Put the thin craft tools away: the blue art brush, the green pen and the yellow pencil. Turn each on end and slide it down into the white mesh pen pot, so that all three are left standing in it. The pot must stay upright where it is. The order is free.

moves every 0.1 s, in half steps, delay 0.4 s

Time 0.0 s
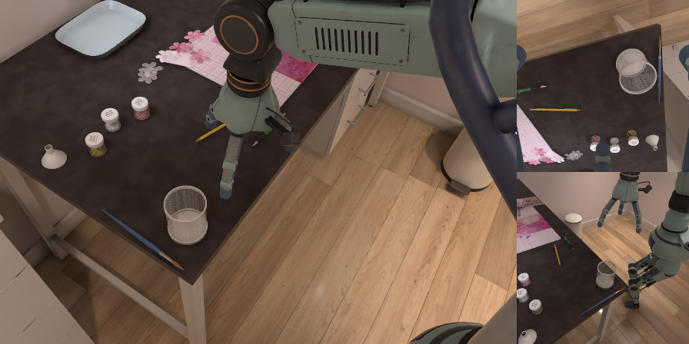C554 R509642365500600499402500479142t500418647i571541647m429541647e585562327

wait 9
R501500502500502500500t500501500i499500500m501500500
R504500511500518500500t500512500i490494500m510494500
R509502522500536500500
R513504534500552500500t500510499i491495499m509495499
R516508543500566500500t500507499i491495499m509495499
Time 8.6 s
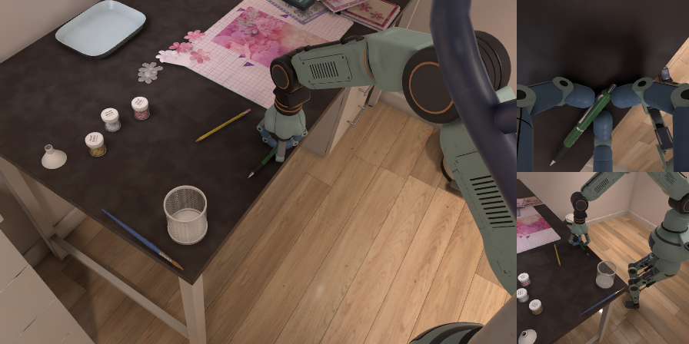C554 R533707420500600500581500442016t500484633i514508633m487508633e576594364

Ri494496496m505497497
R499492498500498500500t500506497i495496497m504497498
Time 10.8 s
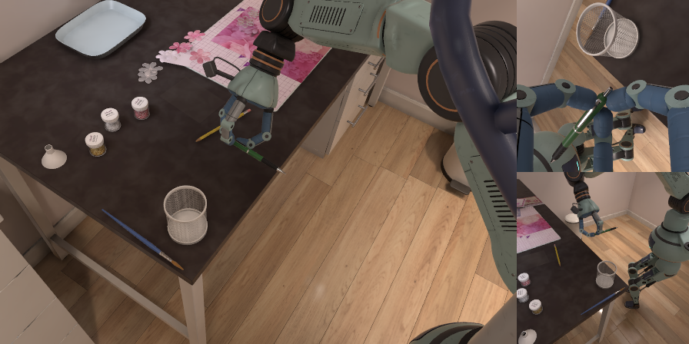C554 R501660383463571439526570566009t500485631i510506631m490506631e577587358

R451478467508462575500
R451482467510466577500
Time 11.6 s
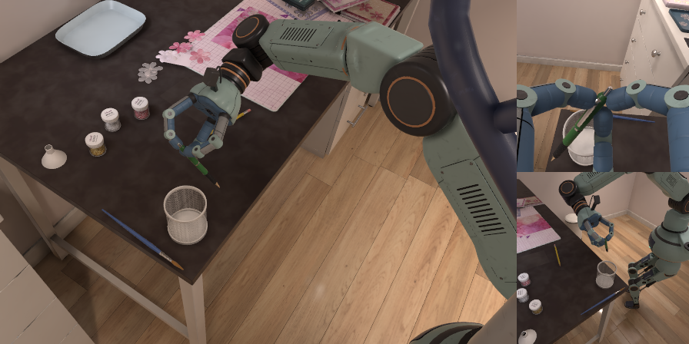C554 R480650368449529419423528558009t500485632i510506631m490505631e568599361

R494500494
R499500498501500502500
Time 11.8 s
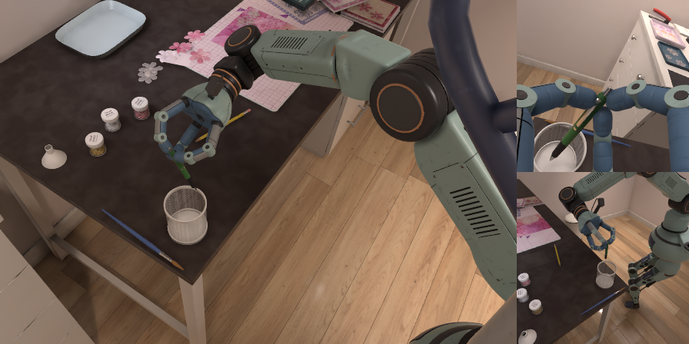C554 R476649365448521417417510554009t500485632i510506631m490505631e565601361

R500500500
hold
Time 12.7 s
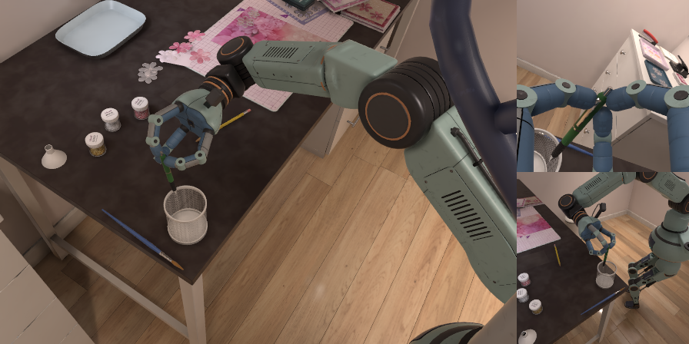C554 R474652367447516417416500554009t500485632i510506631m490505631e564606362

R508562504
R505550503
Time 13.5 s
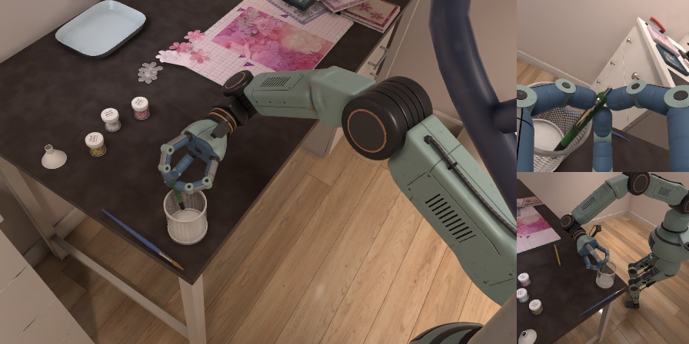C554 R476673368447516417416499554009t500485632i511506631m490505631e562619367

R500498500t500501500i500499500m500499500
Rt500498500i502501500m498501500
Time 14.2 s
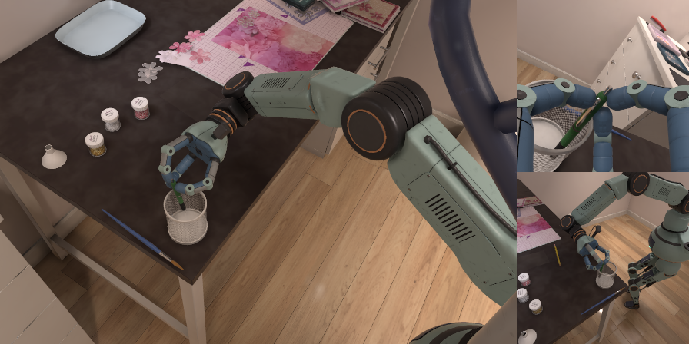C554 R476673368447516417416500554012t500483632i512507632m489506631e562618367

R521488569535512478500
R519496578542514474500i500501501
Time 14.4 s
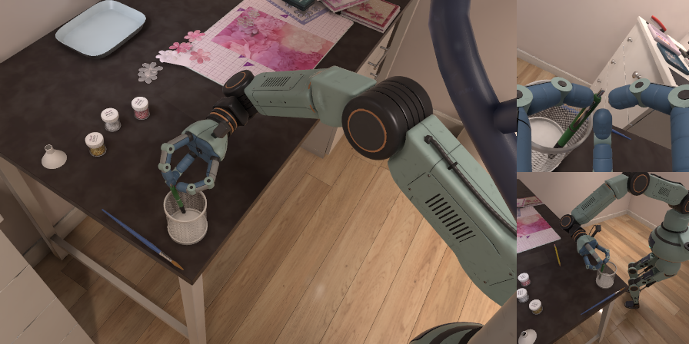C554 R477671370447519418416500554022t500480632i516509632m484509632e563616367

R519508582549514469500
R514518582550516467500
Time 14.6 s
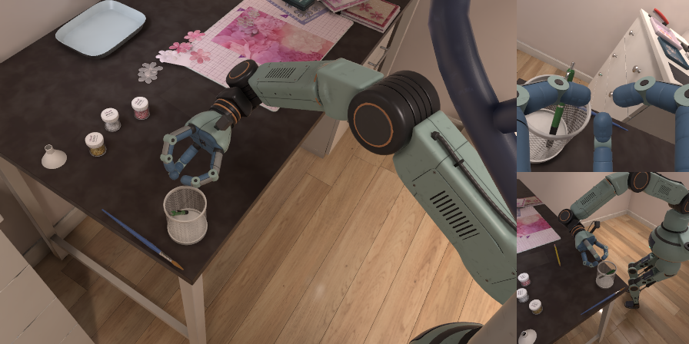C554 R479669376446530421417499556024t500480632i518510632m483510632e565612367

R511528578550516465500
R508534577549516463500
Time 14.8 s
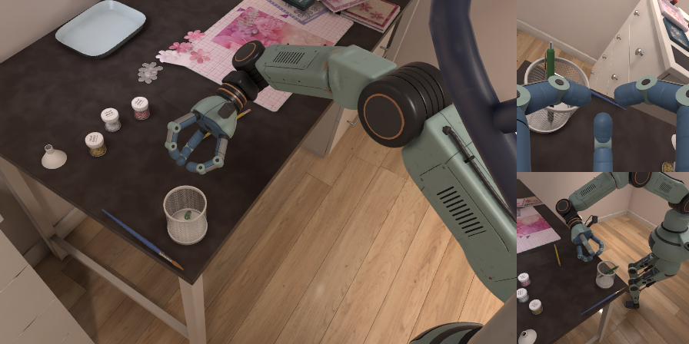C554 R481670385446547430420498560024t500480632i518510633m483510632e568608367

R507544578548516461500
R503552575546516462500
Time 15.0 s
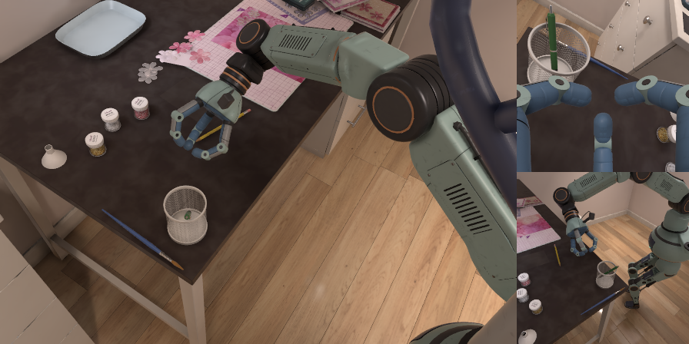C554 R483671392448560440422496563024t500480632i518510633m483510632e569605366

R501564573546516462500
R501570567544514462500
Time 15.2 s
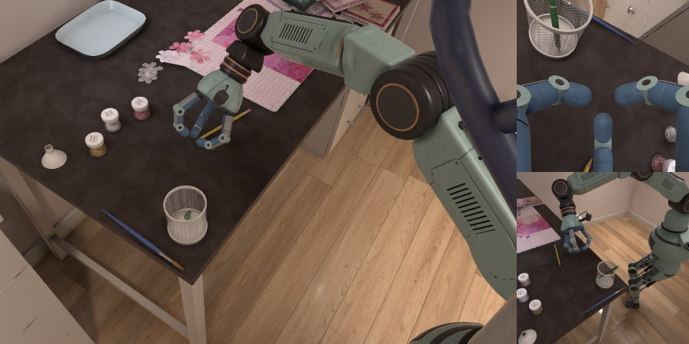C554 R484675401454576455426495567024t500480632i518510633m483510632e568605365

R502570556538512469500
R499566542528508476500
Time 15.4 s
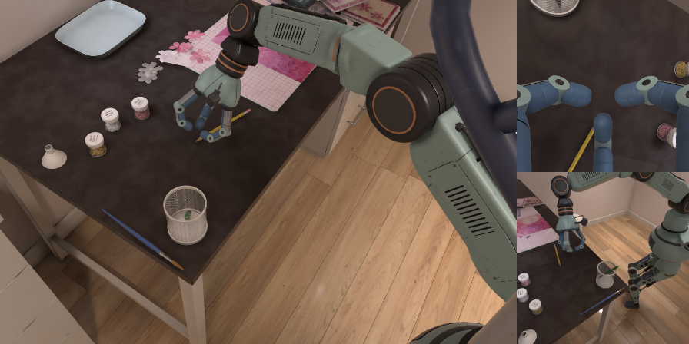C554 R485682412466591476430493571024t500480632i518511633m483510632e565608364

R500558527518506484500
R501544515511504488500
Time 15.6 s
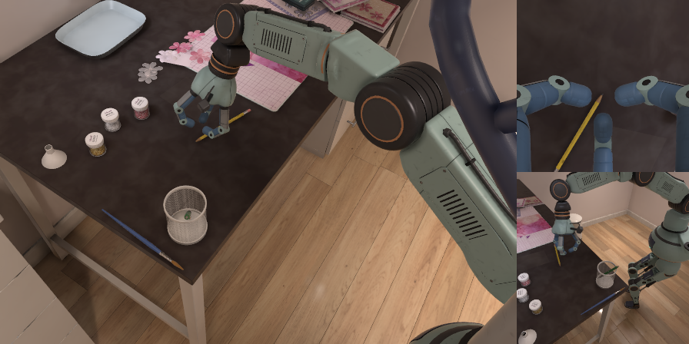C554 R486687418475596488432491573024t500480632i518511633m483510632e560614364

R500524506
hold
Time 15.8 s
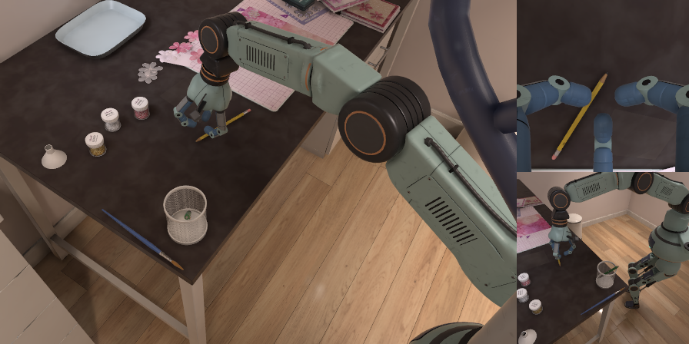C554 R486696425486599503434488574024t500480632i518511633m483510632e557621363

hold
hold
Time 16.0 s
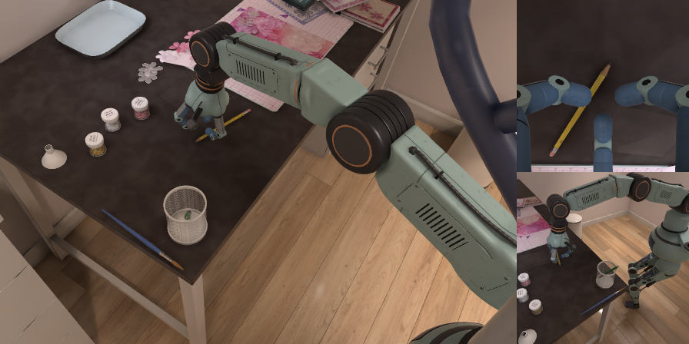C554 R486701427491599508434488575024t500480632i518511633m483510632e555626363

R500504500
R498508501
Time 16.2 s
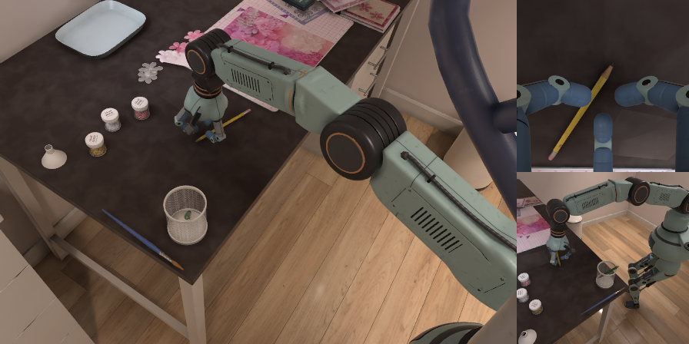C554 R486702427492599508434488575024t500480632i518511633m483510632e555627363

R498510501501500502500
R498510501
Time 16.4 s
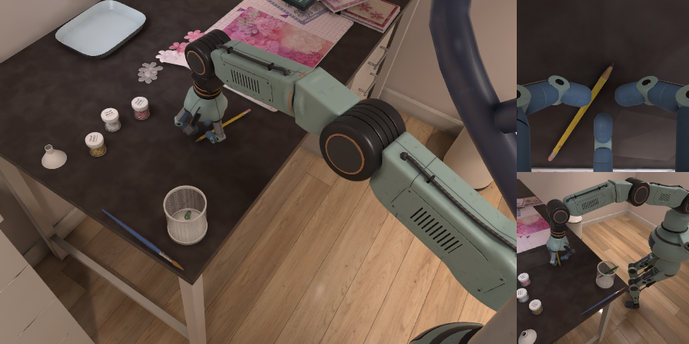C554 R486702427492599508434488575024t500480632i518511633m483510632e555627363

R500508500
R500512500
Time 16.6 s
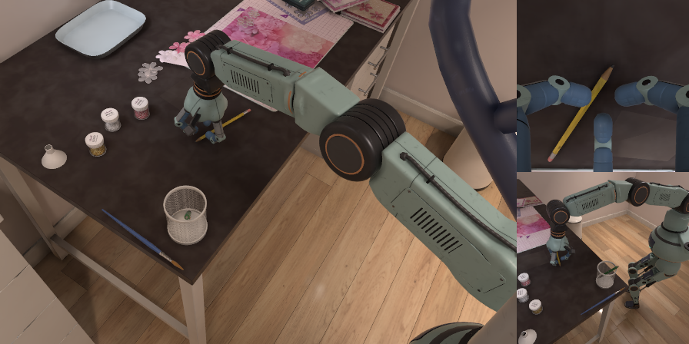C554 R486703427492599508434488575024t500480632i518511633m483510632e554628363

R500512500
R500510500
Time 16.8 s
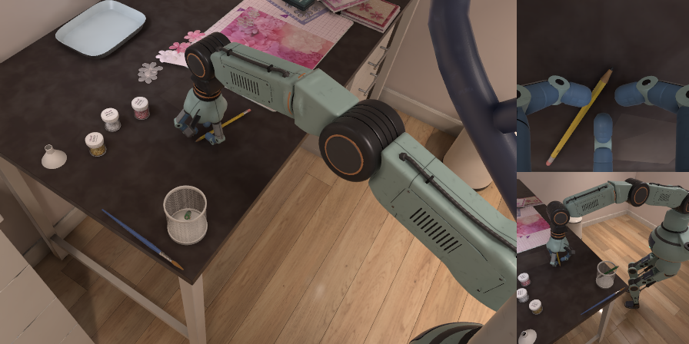C554 R486704427491599509435488575024t500480632i518511633m483510632e555627363

R500510500
R500510500
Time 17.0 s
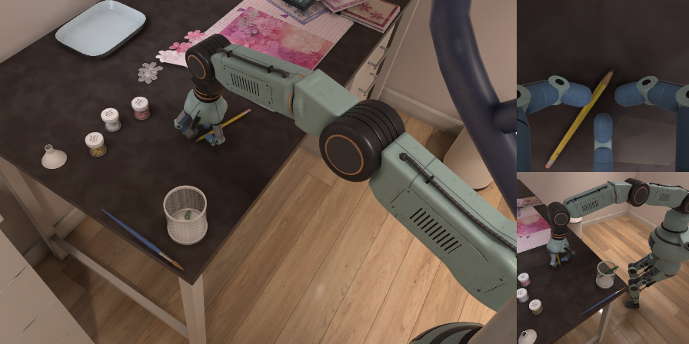C554 R486705427491599509435487575024t500480632i518511633m483510632e554628363

R500512500
R500500500t500499502
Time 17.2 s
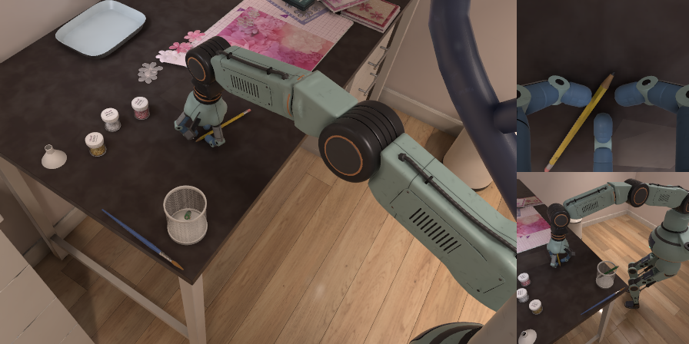C554 R486706427491599509435487575024t500480632i518511633m483510632e554628363

hold
Rt500498502
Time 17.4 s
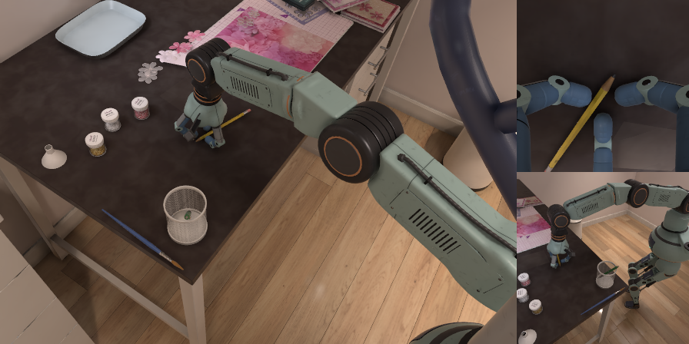C554 R486707427491599509435487575024t500481631i518511633m483510632e554629364

hold
hold
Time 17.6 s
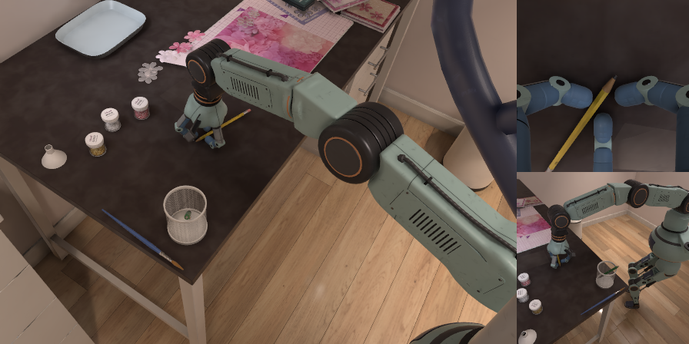C554 R486707427491599509435488575024t500481631i518511633m483510632e554629364

hold
Rt500504501i496497500m504498501
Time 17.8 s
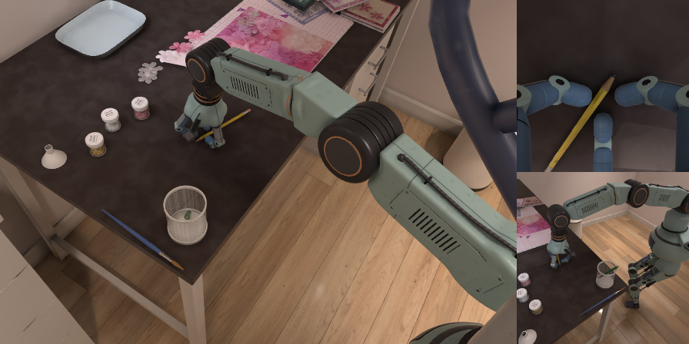C554 R486706427491599509435488575024t500480632i518511633m483510632e554629364

hold
Rt500504500i495497500m504497500
Rt500504500i495497500m505497500
Rt500504500i495497500m505497500
Ri495497500m505497500
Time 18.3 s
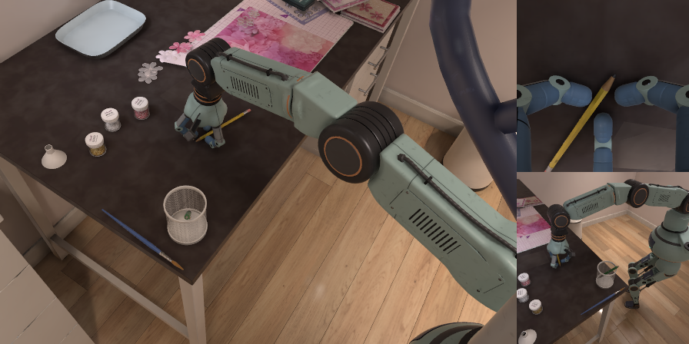C554 R486706427491599509435488575020t500482633i516509633m484509633e554629364

Rt500499500i495497499m505497499
Ri495497499m505497499
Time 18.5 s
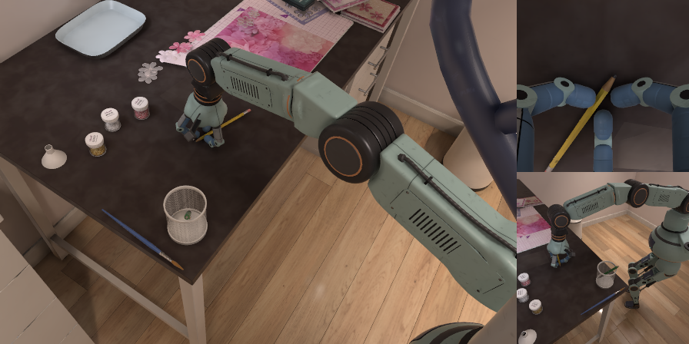C554 R486707427491599509435488575015t500485632i513508633m487508633e554629364

Ri495497500m505497500
R500502500t500502500i499499499m501499499
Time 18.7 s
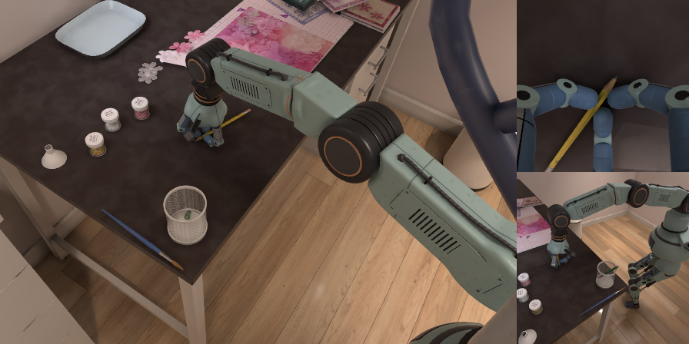C554 R486707427491599509435488575009t500487633i510506633m490506633e554629364

Rt500504498i496498496m504498496
hold
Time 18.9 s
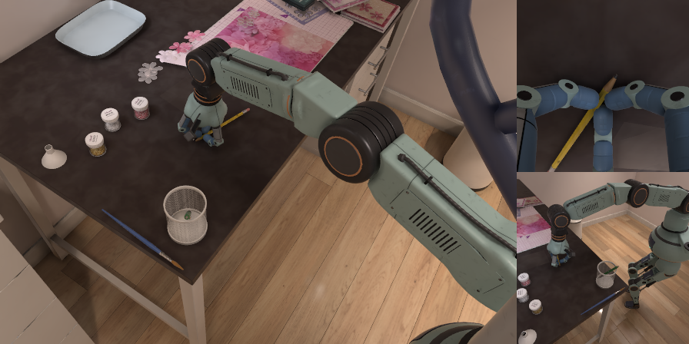C554 R486707427491599509435487575005t500486633i507504633m493505633e554629364

R500494500t500505498i495497496m505497496
R500480500496500501500
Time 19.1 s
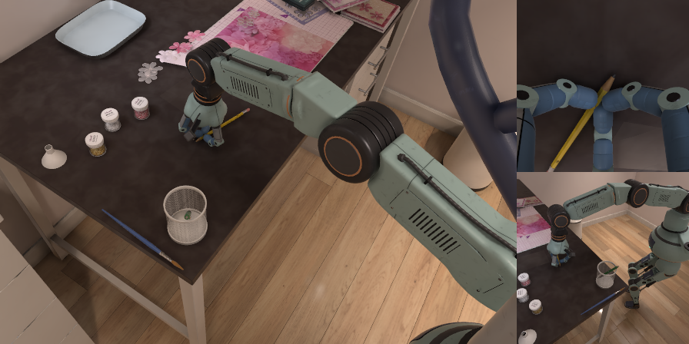C554 R486706427491599509435487575004t500485633i507504634m493504634e554629364

R499458496495498504500
R499438490492498509500t500505497i494496495m506496495
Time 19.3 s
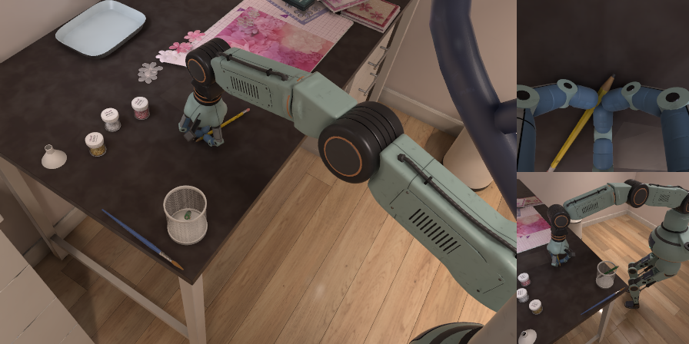C554 R486707427491599509435487575003t500487632i507504633m493504633e554629364

R496422476487496513500
R494406462480494517500i493495494m507495494
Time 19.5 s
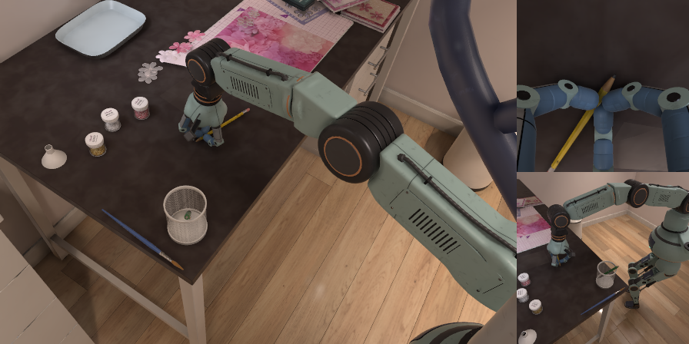C554 R486706427491599508435488575003t500487632i507504633m493505633e555629364

R490402451475492521500
R488400439470490525500t500506496i491495493m508494493
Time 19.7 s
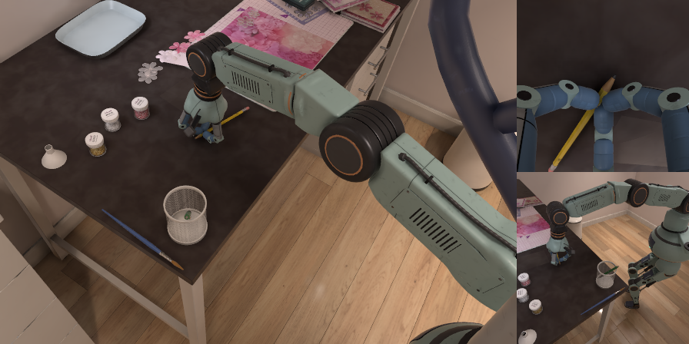C554 R486699426488599505434488574003t500488632i507504633m493505633e556624364

R485402427466488526500
R484410419464488526500
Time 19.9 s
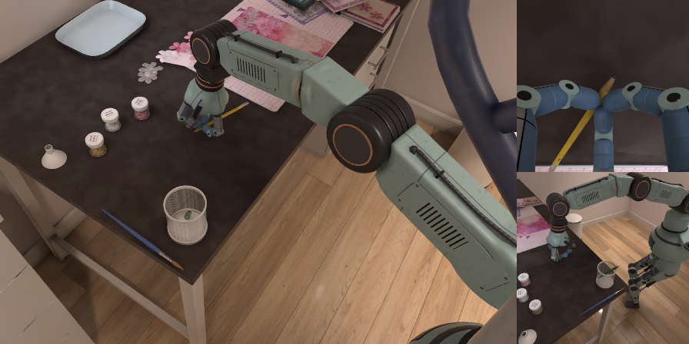C554 R485692423484599500434489574003t500488632i507504633m493505633e558616363

R482418413463486529500
R481424411461486530500
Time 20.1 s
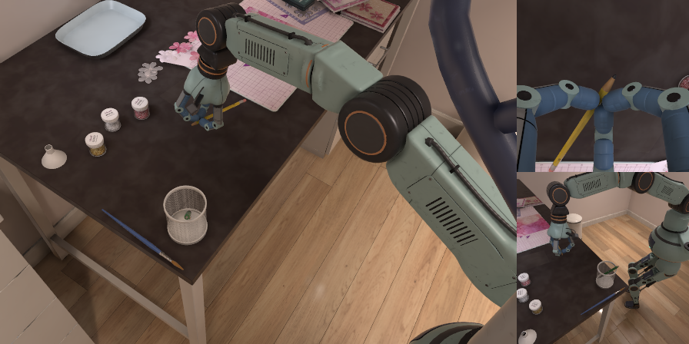C554 R484681417476597490432490573003t500488632i507504633m493505633e561609362

R480428406457486529500
R478434402455486529500
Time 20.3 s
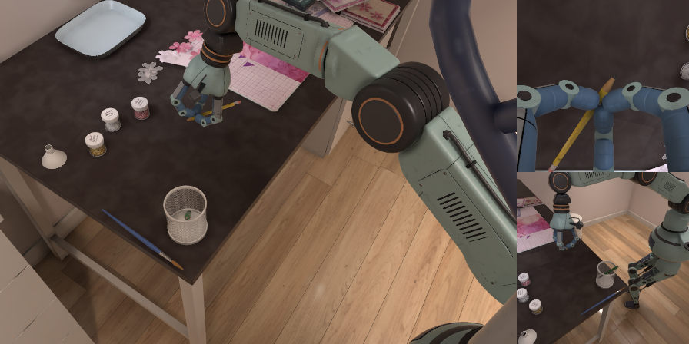C554 R482670409467592478430492571003t500488632i507504633m493505633e564603361

R477444398456484531500
R476452394454484532500
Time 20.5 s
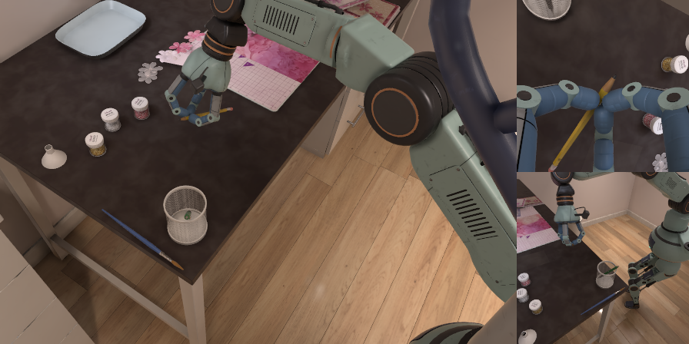C554 R479659396458582461427494568003t500488632i507504633m493505633e566598359

R478464400455484529500
R480478414460486526500
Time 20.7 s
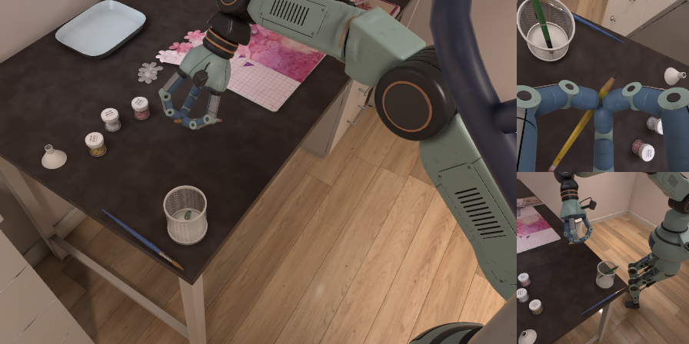C554 R478653388453573450424497565003t500488632i507504633m493505633e568595358

R483492430465490522500
R487502447471492516500
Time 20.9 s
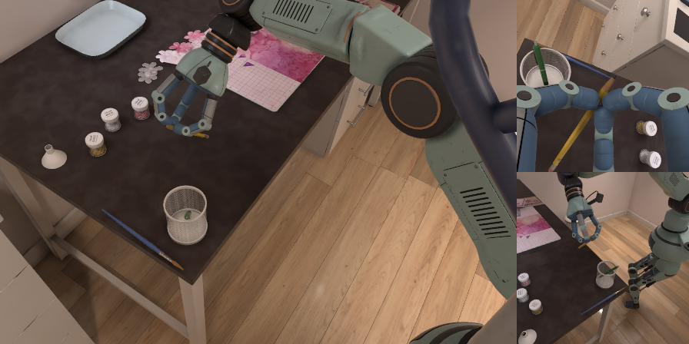C554 R475645374448554433420498560003t500488632i507504633m493505633e568593357

R491504467482494510500
hold
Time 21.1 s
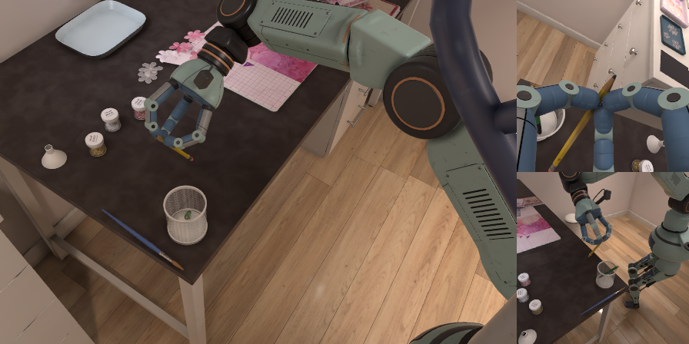C554 R473643366448542426418499557003t500488632i507504633m493505633e567593356

hold
hold
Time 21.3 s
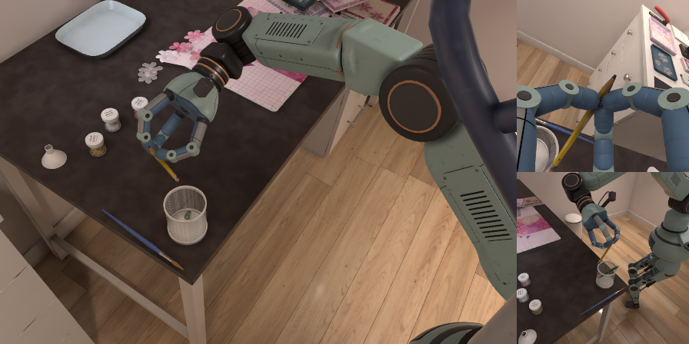C554 R472642359448529420416500555003t500488632i507504633m493505633e565594355

R510508505
R518516509
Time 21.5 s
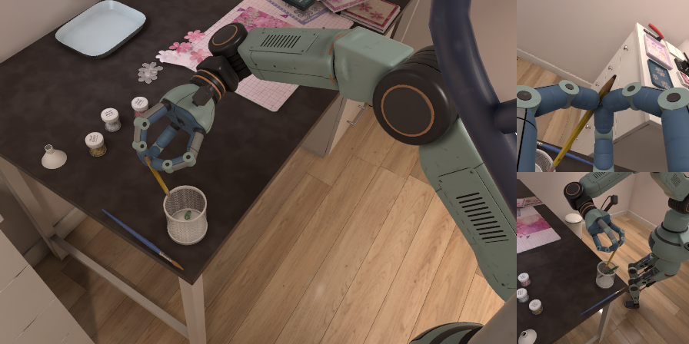C554 R471642356448523418415500553003t500488632i507504633m493505633e564595355

R518530511
R514544512
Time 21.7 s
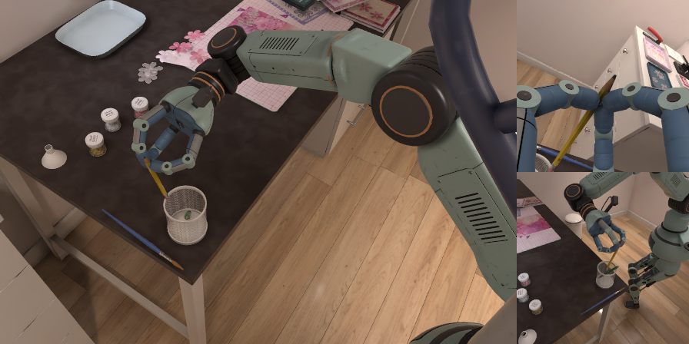C554 R471642356448523418415500553003t500488632i507504633m493505633e564595355

R509560514
R506568513
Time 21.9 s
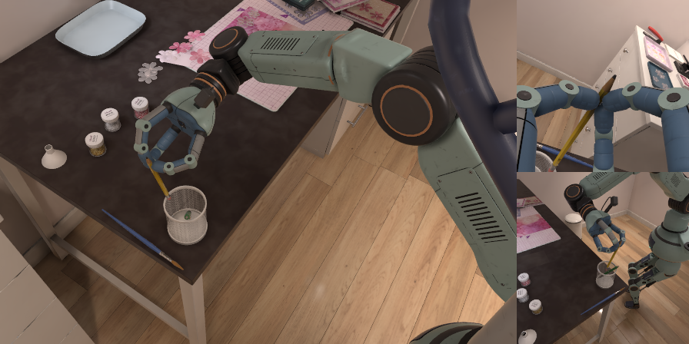C554 R473644358448523418415500553003t500488632i507504633m493505633e565595356

R506568511
R505564509
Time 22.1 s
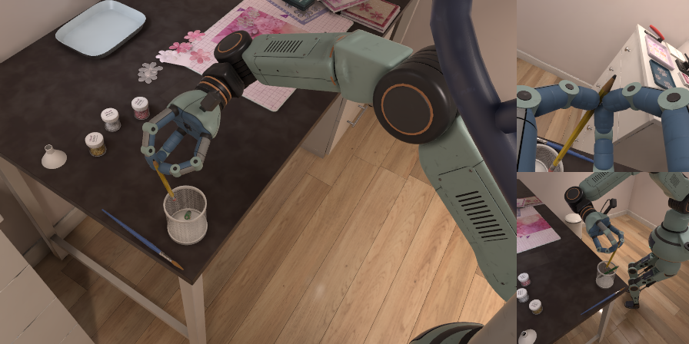C554 R475650359448523418415500553003t500488632i507504633m493505633e565597357

R503554510500500500500
R502544508
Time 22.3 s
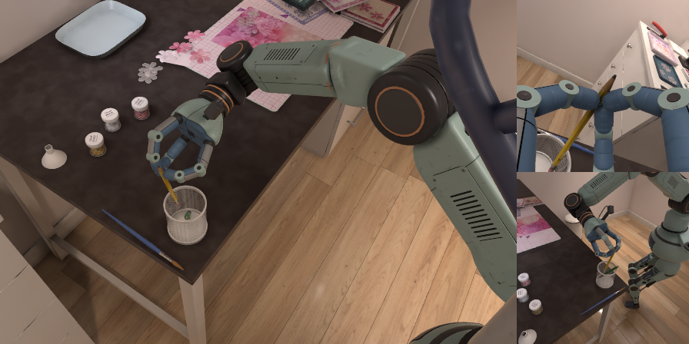C554 R475656360448523418415500553003t500488632i507504633m493505633e564601359

R502532506
R503524503
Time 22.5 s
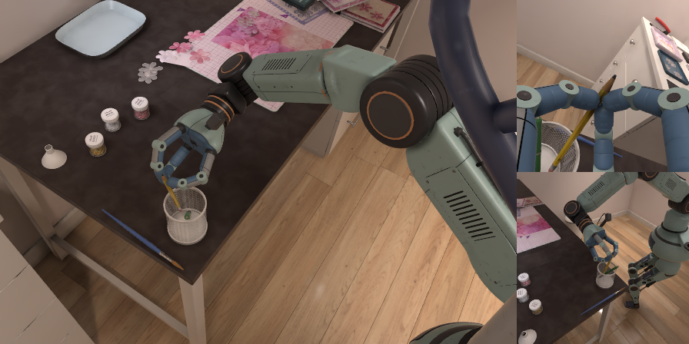C554 R475662361448523418415500553003t500488632i507504633m493505633e563605361

R501512502
R500504500
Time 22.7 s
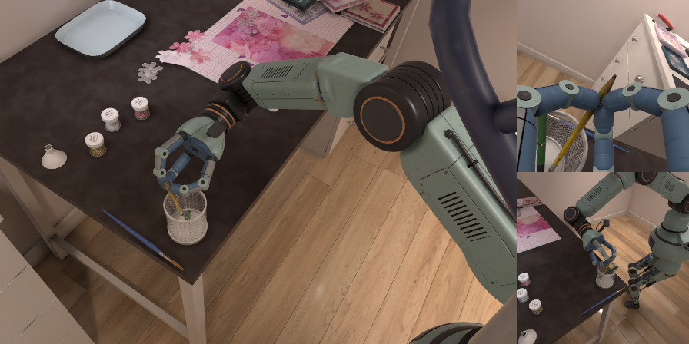C554 R476668362448523417415500553003t500488632i507504633m493505633e562608363

R500502500500500500500
hold
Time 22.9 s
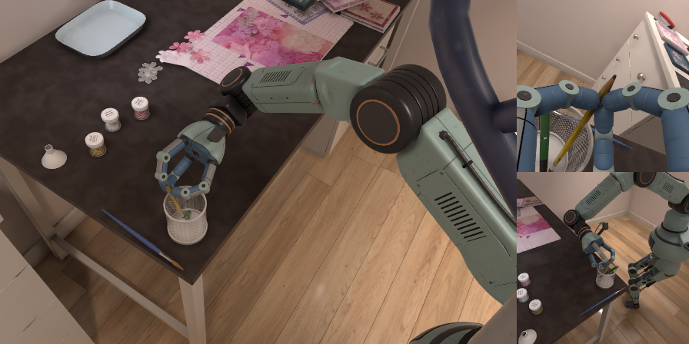C554 R476670362448523418415500553003t500488632i507504633m493505633e562610363

Ri493495494m507494494
Rt500502498i497497496m503497496
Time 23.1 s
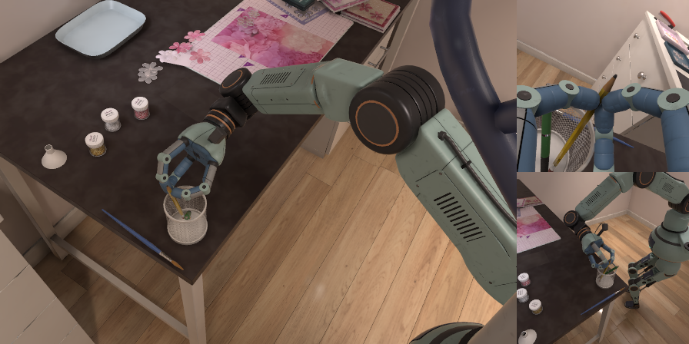C554 R476670362448523418415500553002t500488632i506505633m494505632e562610363

R500500500t500496500i505502499m494502499
Rt500492501i511505500m488505500
R500496500t500492501i511506501m488506501
R500486506504504499500
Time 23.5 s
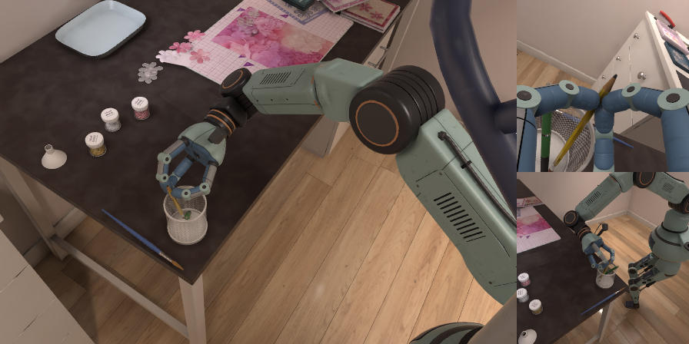C554 R476670362448523418415500553002t500488632i506505632m494505632e562610363

R500476513507508496500m497502501
R499468517513516489500
